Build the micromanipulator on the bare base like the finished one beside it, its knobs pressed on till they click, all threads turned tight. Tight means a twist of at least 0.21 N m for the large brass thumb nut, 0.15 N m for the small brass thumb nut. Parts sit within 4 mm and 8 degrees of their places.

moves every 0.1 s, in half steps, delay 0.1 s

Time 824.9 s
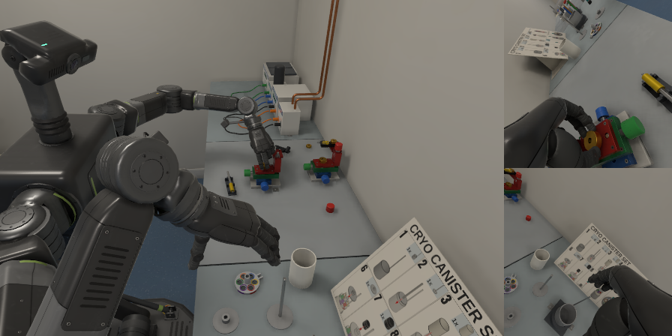C535 R494596334500600500596500527096t515488623i521606624m504606625r487607622l472604602e442600277 L514664500524597505483499599022t516470623i524434625m506433625r491460560l479460554e426615535

L502500504500608502500t498497499i500503499m500502499l500499498e602498437
L504502502500608502500t499498500i500502500r500500499l500500499
L504502502502608500500t501499500i500501500m500501500r500501501l500500501
L502498500502570500500t501500500i500499500m500499500
L498496498502494502500t500501499r500500501
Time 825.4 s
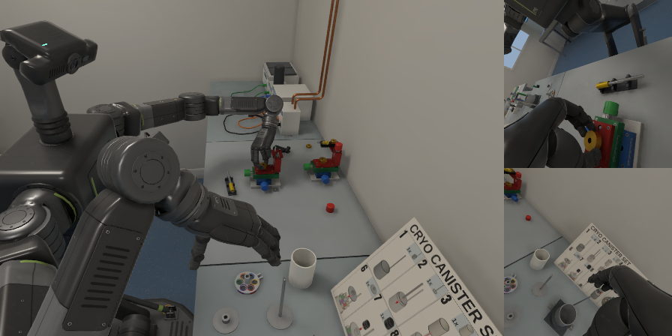C535 R494596334500600500596500527096t515488623i521606624m504606625r487607622l472604602e442600277 L515664500519597483568499573025t516472624i524432625m506432625r491460558l479460552e450615519

L494494499500428502500t499501500i500498500m500498500r500500501
L490494499498398500500t500502500m500498500e404506577
L490494499498394500500i499498500m500499500e397498573
L495496495498394500500t500501500e400492561
L497498494498394500500t499502500i500501500r500500502l500500502
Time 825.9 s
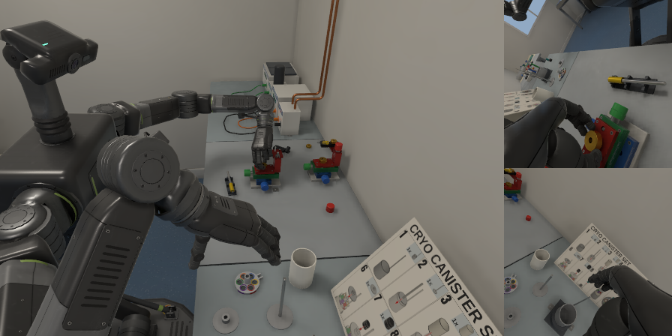C535 R494596334500600500596500527096t515488623i521606624m504606625r487607622l472604602e442600277 L514664501523597494527499596029t517474624i524430625m506430625r491460559l479460553e437616529

L499496492498396500500i500501500
L499498494498400498500t499499501i500504500m500499500r499499507l500501506
L499500494498410498500t500494499i500503499m500503499r499499505l500501504
L499502494498420498500t501480495i499509498m500509497r499499501l501500501
L500500496498458498500t503469488i498515495m500515494r500500497l501499497
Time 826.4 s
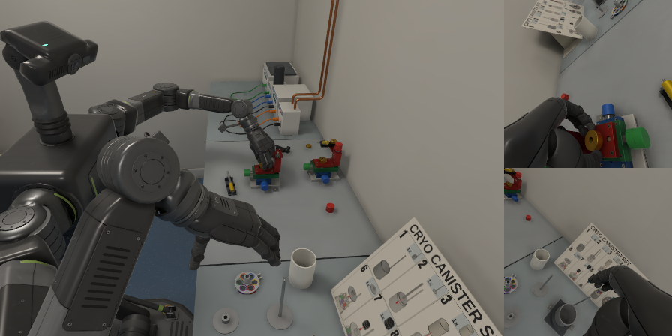C535 R494596334500600500596500527096t515488623i521606624m504606625r487607622l472604602e442600277 L514664500520597514444499583028t516473624i524431625m506430625r490460565l478461559e420613537

L500500500498516500500m500514495r500500497
L500500504500562502500i498514496m500514495r500500497l501500498
L500500504500584500500t502476491i499513497r500500497l500500498
L500500504500594500500t501480493i499511497m499512497l500500498e551508480
L500500504500602500500t500484495i499509498m499509498r500499497l500499498
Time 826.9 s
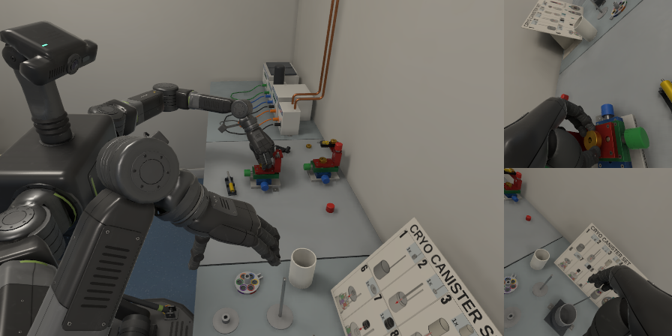C535 R494596334500600500596500527096t515488623i521606624m504606625r487607622l472604602e442600277 L514664500522597510457500590021t517469623i523433625m507432624r490460561l479460555e421614537

L502500504502606500500t499489497i499506498m500506498l500499498
L502500504500606500500t499494498i499503499m500504498r500499497l500499498
L502500502502606500500t499496499i500502499m500503499
L504500502502606500500t500498500i500501500m500501500r500500501l501500500
L504500502502600500500t500499500i500500501m500500501l500500501
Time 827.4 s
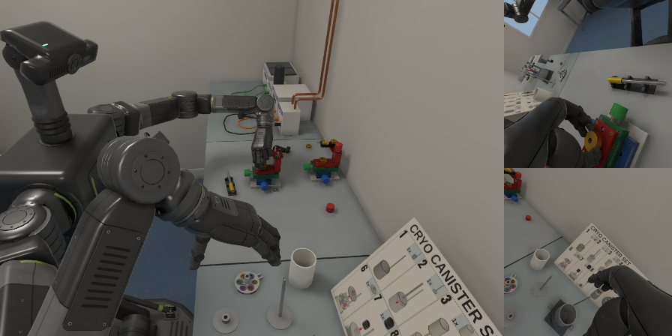C535 R494596334500600500596500527096t515488623i521606624m504606625r487607622l472604602e442600277 L514664500522597489544500590023t516471623i523433625m506432625r490459557l478459552e442616525

L500498500502540500500t500500499i500499500m500499500e540490466
L496496498502462500500t500501500i500499500m500498500
L492494501502410500500t499501500i500498500m500497500
L492494501500396500500i500498500e401502575
L494494497500394500500t500501500m499500500
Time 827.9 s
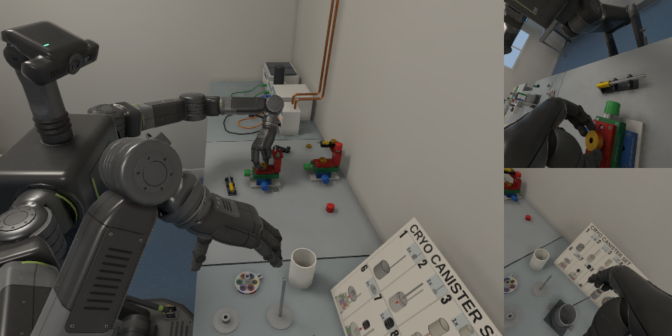C535 R494596334500600500596500527096t515488623i521606624m504606625r487607622l472604602e442600277 L515664500521597487553500585028t517473624i524431625m506430625r490459559l478459553e445616523

L496496496500392500500i500500499m500501500
L499498494500394500500t499503500i500501500m501500500r500500502l501502503
L499498494500398498500t498501500m501501500r500501507l501502507
L499500494498406498500t499498500i500503500m500503500r500501507
L501500494498414498500t500494499i500502499m500503499r500500504l500500503
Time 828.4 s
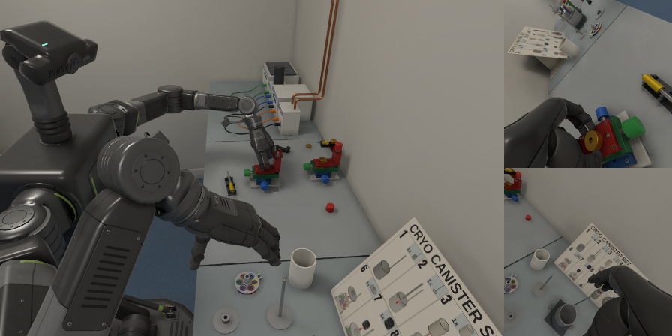C535 R494596334500600500596500527096t515488623i521606624m504606625r487607622l472604602e442600277 L514664500522597509466499594030t516475624i524430625m506430625r490459562l479461556e423614536

L500500496498430498500t502481495i499508498m500509497r500499499l500499499e481484508
L500498500500482498500t503470489i498514496m499515494r500500497l501500497
L498498502500536498500t503471488m499515494r500500497l501500497
L500498504500572500500t503474490i498514496r500500497
L500498504500588500500t501478492i498513497m501513495r500500497l501500498
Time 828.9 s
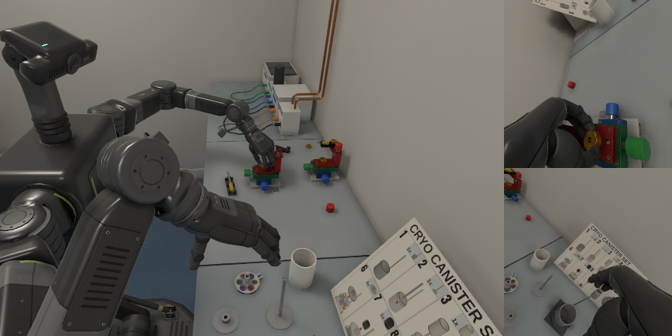C535 R494596334500600500596500527096t515488623i521606624m504606625r487607622l472604602e442600277 L514664500519597516438499578021t516469623i524433625m505433625r490460563l479461557e419611538

L500498504500596500500t500482494i499510497m501511496r500500497l500500498
L500500504500602500500t500486496i499508498m500509497r500500497l500500498
L502500502500604500500t499491498i499505499m500506498l500500498e586510454
L502500502500604500500t499494499i499503500m500504499r500499497l500499498
L502500502502606500500t499496499i500502499m500502499r500499499
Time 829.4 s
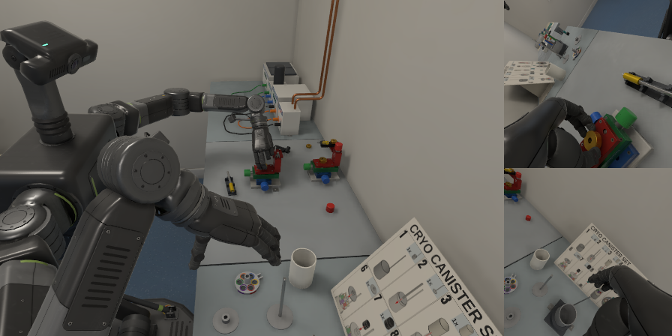C535 R494596334500600500596500527096t515488623i521606624m504606625r487607622l472604602e442600277 L514664500524597496514500599022t516470624i524433625m506433625r491460559l479461554e434616531

L504500502502606500500t500498500i500501500m500501500r500500501l500500501
L504500502502596500500t500499500i500499500m500499500
L502498500502560500500t500500499i500499500
L498498500504524500500t500501500i500498500m500498500
L496498502t500502500i500498500m500497500
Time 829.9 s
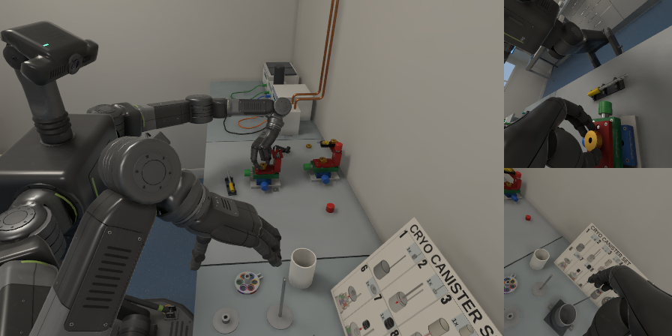C535 R494596334500600500596500527096t515488623i521606624m504606625r487607622l472604602e442600277 L515664500514597479581501559026t516472624i524432625m506432625r491460559l479460554e455614514

Lt500501500m500498500
Li500500499m500500499
L500498502500500500500i500501500m500501500
L500498500500492500500i500501500e491494507
L498496500500456498500t499502500r500500502l500500502e461500542
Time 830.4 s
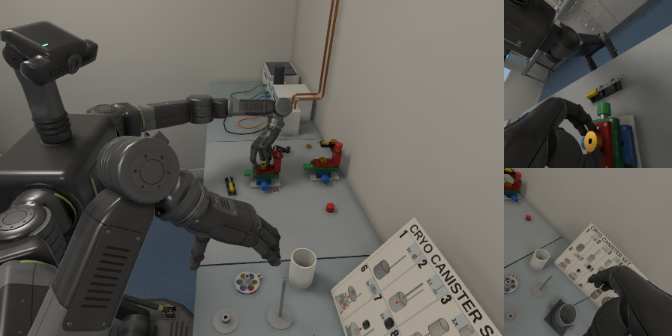C535 R494596334500600500596500527096t515488623i521606624m504606625r487607622l472604602e442600277 L515664500514597480582500557029t516474624i524431625m506430625r491460559l479460554e456614513

L494494499500418498500t499503500i500499500m500499500l500500503
L492494501500398500500
L492496499498394500500r500500502e399504573
L495496495498394500500l500500502e400494563
L497496494498394498500r499500502
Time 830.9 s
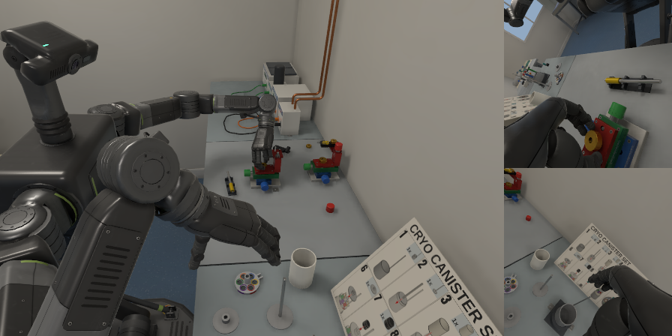C535 R494596334500600500596500527096t515488623i521606624m504606625r487607622l472604602e442600277 L514664500523597493532499595032t515477624i524430625m506429625r491460561l478460557e439615528

L497498494498396498500r499500502
L499498494498398498500t500498500i500501500m501502500r500500503l501500502
L499498494498406498500t500497500m500501500
L499500494498418498500t501485497i499507499m500507498r500500499l501500499
L500500496498444498500t499498500i500503500m500503500r500500501l500501500
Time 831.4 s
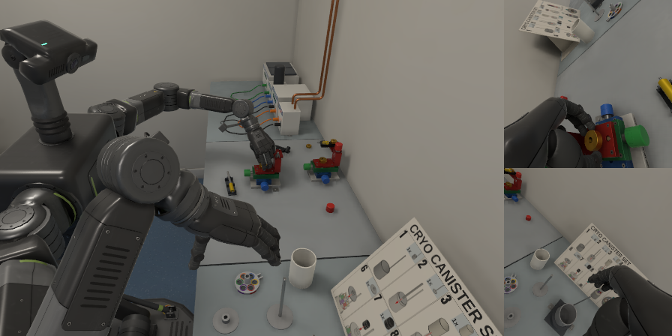C535 R494596334500600500596500527096t515488623i521606624m504606625r487607622l472604602e442600277 L514664500520597514447499585030t516475624i524430625m506430625r490460565l479461559e420612537

L500500500498500500500t500491498i499504499m500505499r499500500l500500499
L500500502500550500500t503478492i498510497m500510496r500499498l500500498
L500500504500578500500t504470488i498514496m499513494r500500497e531506490
L500500504500590500500t503475490i499513496m500512495r500500497l501499497
L500498504500598500500t502477492m500512496r500500497
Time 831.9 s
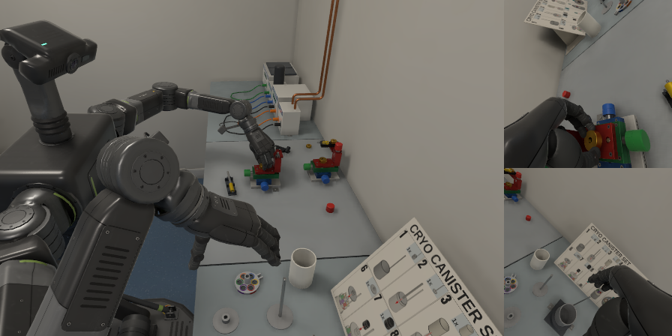C535 R494596334500600500596500527096t515488623i521606624m504606625r487607622l472604602e442600277 L514665500521597512452500588022t516469623i523432625m506434624r490459563l479461557e421612537

L500498504500604500500t501480493i498513497m500511496l501499498
L502500504502606500500t500483495i498510498m500509497r500500497l500500498
L502500502502604498500t499487497i498507499m500507498l500500498e598500441
L502500502502604498500t500493498i499504499m500504499r500500499l500500499
L502500502502606500500t500499500i500501500m500501500r500500501l500500501
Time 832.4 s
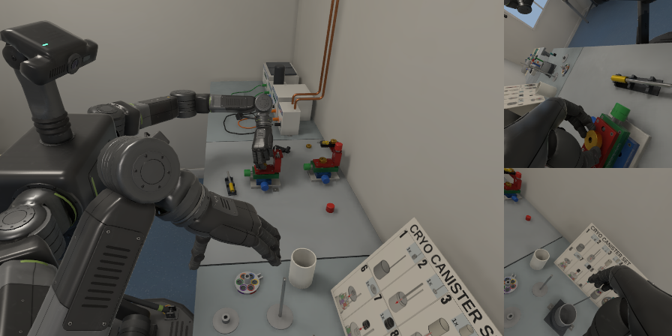C535 R494596334500600500596500527096t515488623i521606624m504606625r487607622l472604602e442600277 L514664500523597493529500596022t517470623i524433625m506434625r490459559l479460554e440616527

L502498502502570502500t500500499i501499500m500499500
L498496500502494500500t500500499i501499500m500498500
L494496501502428500500t500501500i500498500m500497500r500500501e433502561
L490496501502398500500t500501500i500498500
L492496499500392500500t500501500
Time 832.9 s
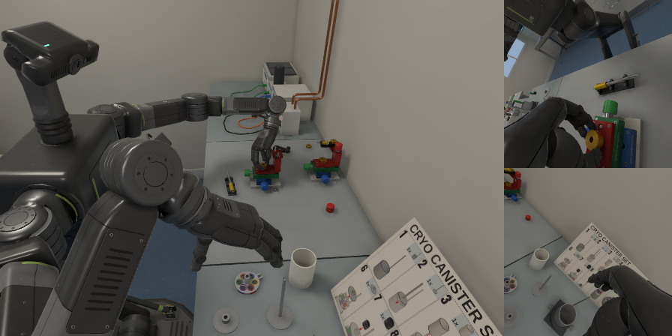C535 R495596334499600500596500527096t515488623i521606624m504606625r487607622l472604602e442600277 L515664500520597485560500580027t517472623i525431625m505432625r490460560l478460554e447615522

L495496495500392500500i500501500
L498496496500394500500t500502500r500500501l501500501
L499496494498398498500e419480539
L499498494498402498500t498499501i499503500m501503500r500500505l500501505
L499500494498410498500t499496500l500501504
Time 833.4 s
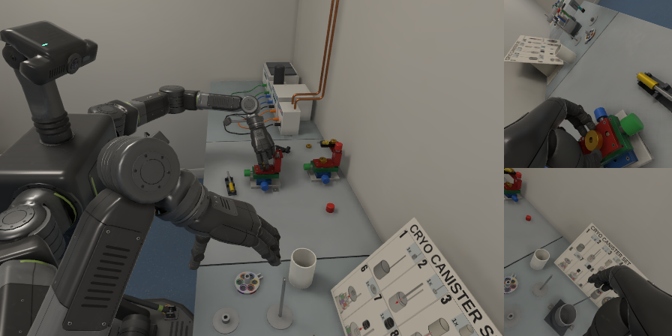C535 R494596334500600500596500527096t515488623i521606624m504606625r487607622l472604602e442600277 L514664500522597507474499597029t517474623i524431625m505431625r490460561l479460555e425613535

L501500494500418498500t500483496i498509498m500508498r500500501l500500501
L500500498500454498500t503471489i498515495m499513494r500500497l501500497
L500500500498512498500t503479493i499511497m499510496
L498500504500558500500t502488497i499506498m500505498r500500497l501499497
L498498504500582500500t502489497r500500497l500500498
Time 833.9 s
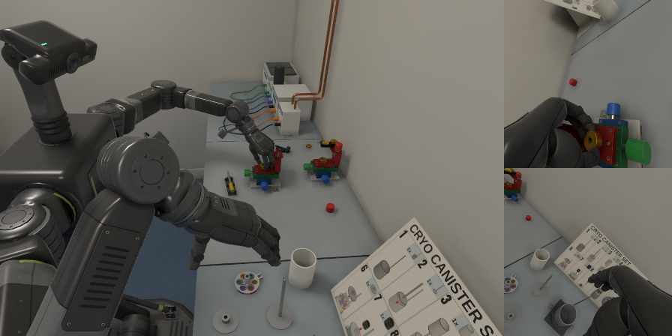C535 R494596334500600500596500527096t515488623i521606624m504606625r487607622l472604602e442600277 L514665500518597516433500575022t515470623i524433625m505434624r490460563l479461556e419611538

L500500504500590500500t501491497m501504498l500500498
L500500504500598500500t501493498i500506499m500504499r500500497l500500498e566512471
L500498504500602500500t500492498l500499498
L502498504500604500500t501486496i499509498m500506498r499499498l500499498
L502500504500606500500m500507497
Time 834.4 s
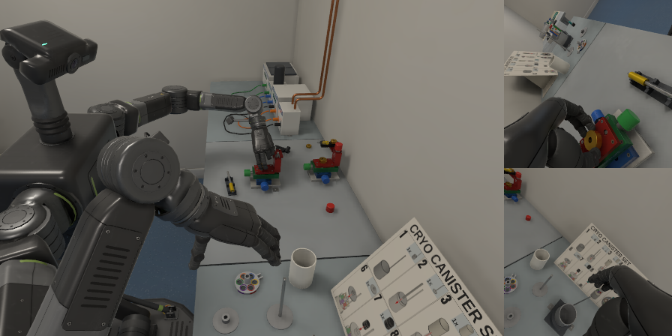C535 R494596334500600500596500527096t515488623i521606624m504606625r487607622l472604602e442600277 L514665500524597499505500600023t516471623i524432625m506433625r491460558l479460553e432614532

L502500504502606498500t500493498i499504499m500503499
L502500502502606498500t500501500i500499500m500499500r501501501l500501501e598484419
L500496502502556500500t500501500m500498500
L498494500502476500500t500502500i500498500m500497500
L494494501502416500500
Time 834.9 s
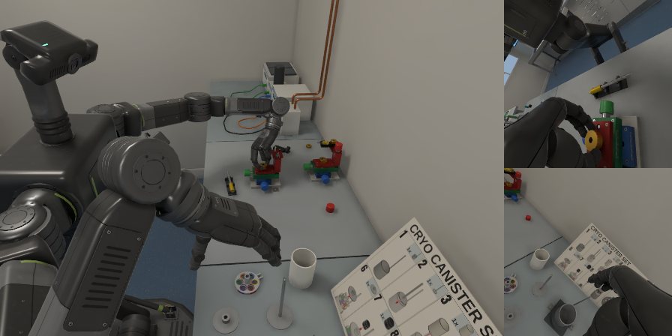C535 R494596334500600500596500527096t515488623i521606624m504606625r487607622l472604602e442600277 L515665500516597481576500565026t516472623i524431625m506433625r491460558l478460553e454613516

L490494501502396500500i500499500
L492496499500392500500e395498570
L496498496498392500500t500501500r500500502l501500502e400488559
L499498494498394500500t500503501m500499501l501500503
L499496494498398498500t499503501r499499504l500501503
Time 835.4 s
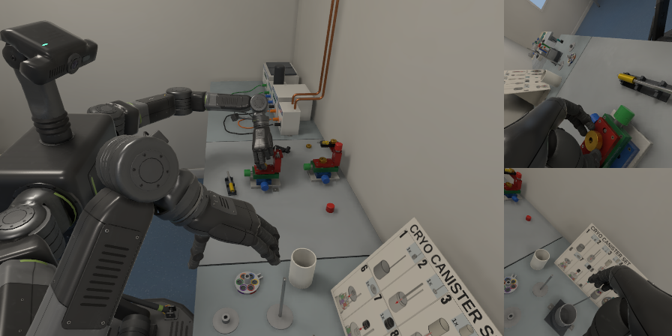C535 R494596334500600500596500527096t515488623i521606624m504606625r487607622l472604602e442600277 L514664500524597499506499600029t516473623i523430625m506430625r491460559l479460553e432614532

L499498494498404498500t499499501i500504500m500503500r499500506l500500505
L498500496498412498500t500492499m500504499r499500504l500500503
L499500494498420498500t502478493i499511497m500511496r500499500l500499500
L500500496500464498500t503469488i498516495m500515494r500500497l501500497
L498500500500524500500t503480493i499511497m500510496r500500497l501499497
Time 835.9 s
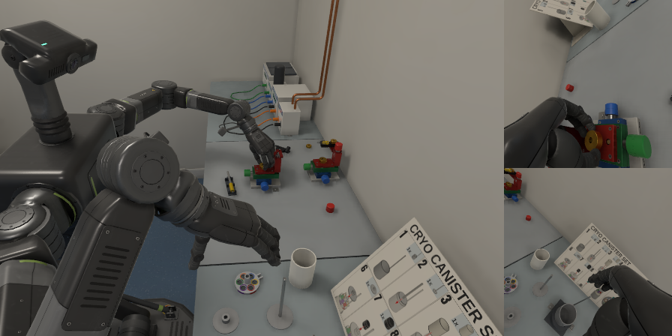C535 R494596334500600500596500527096t515488623i521606624m504606625r487607622l472604602e442600277 L514664500518597517432500574024t515471624i524433625m506433625r490460565l479461558e419611538

L500500502500566500500t502488497i499506499m500507498r500500497
L500500504500584500500t501492498i499504499m500504499r500500497l500500498
L498500504500592500500t500493498i499504499l500500498e553510480
L500500504500598500500m500503499r500499497l500500498
L500500504500602500500m500504499r500499497l500499498
